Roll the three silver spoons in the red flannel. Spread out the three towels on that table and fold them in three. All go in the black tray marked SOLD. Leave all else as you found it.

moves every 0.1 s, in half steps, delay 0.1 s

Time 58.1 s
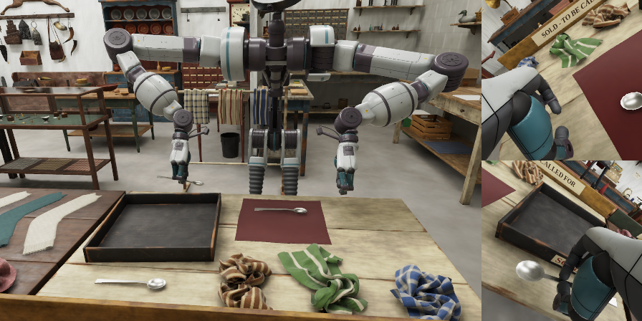C521 R440634541499600495487495401000t524544633i528568635m509556581e369508619 L586627505499600500511500599013t524465634i526418635m508446593e694534565

R500500500
hold
hold
R506492499
R512484497
R514478493
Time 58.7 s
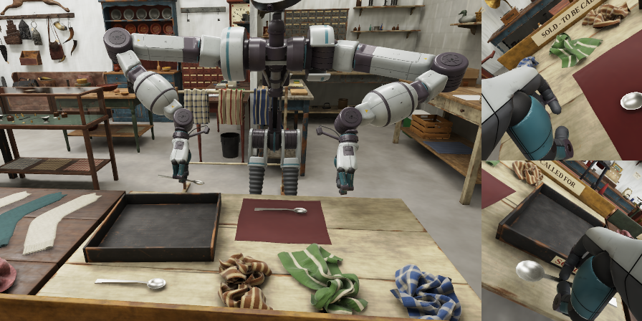C521 R441633541499600495487495401000t524544633i528568635m509556581e369507619 L586627505499600500511500599013t524465634i526418635m508446593e694534565

R519474493e505480482
R522474494e507478479
R522476491e507482474
R524482490e507484468
R527490491e510490462 Le497496495
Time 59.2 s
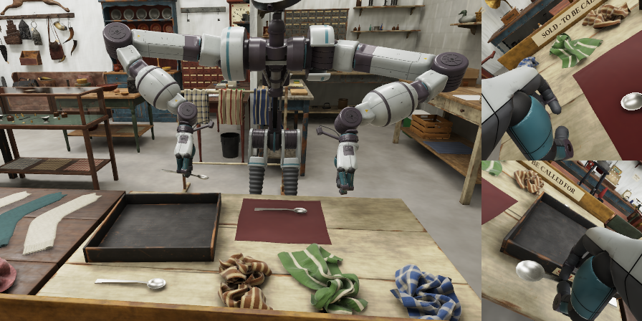C521 R446626539499600495487495401000t524544633i528568635m509556581e370503614 L586627505499600500511500599013t524465634i526418635m508446593e694534565

R531492487e515492453
R537496484e518494440
R544502485502502499500e527496422
R551504482e531496414
R559500476e538498408
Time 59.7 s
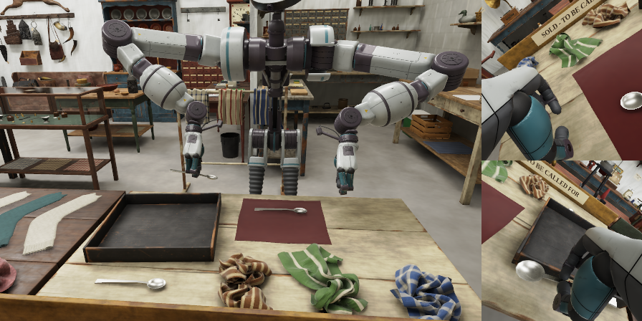C521 R455625536499600495486495401000t524544633i528568635m509556581e374501599 L586628505500600500510500599013t524465634i526418635m508446593e694534564

R564502476500502500500e546504402
R567502474e552506401
R569502473502502499500e561502401
R572502474502504499500
R575502472
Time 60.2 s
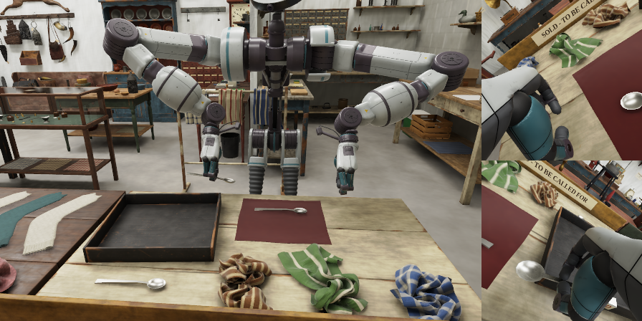C521 R474626529499600497484497401000t524544633i528568635m509556581e387501572 L586628505500600500511500599013t524465634i526418635m508446593e694534564

R575504472500502500500
R575504472502502499500
R574504473
R570504475502502499500e571508436
R566504477e569510444
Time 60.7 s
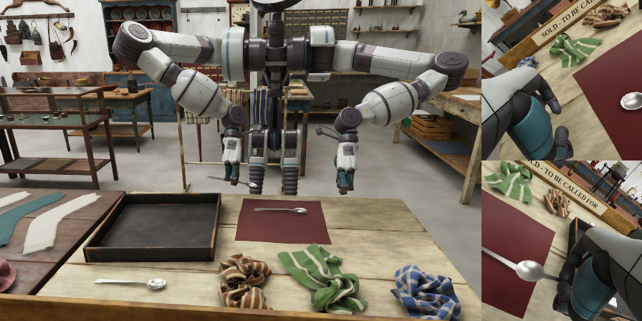C521 R492627522499600498482498402000t524544633i528568635m509556581e406504550 L586627505500600500511500599013t524465634i526418635m508446593e694534564

R565504477500502500500e545534460
R563506478499502498500e521568479
R546506484e505566491
R518502491e500534500
Re497510504
